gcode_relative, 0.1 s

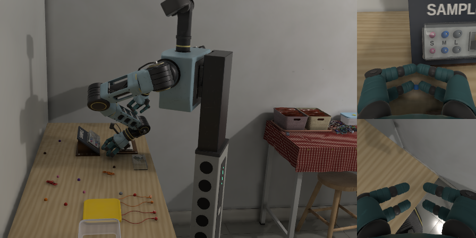R 412 -392 83, 39 -17 -91, -42 -91 0, 21, tips 19 -19 109, 19 18 109, -19 18 109, -19 -18 109. L 386 72 14, 73 30 -62, 38 -92 0, 0, tips 19 7 108, 19 -7 108, -19 -12 109, -19 11 109. Base. Camera -456 1812 765, 26 -92 -29, -96 -29 6

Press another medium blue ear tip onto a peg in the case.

T2 G91 G1 X0.0 Y0.0 Z0.6
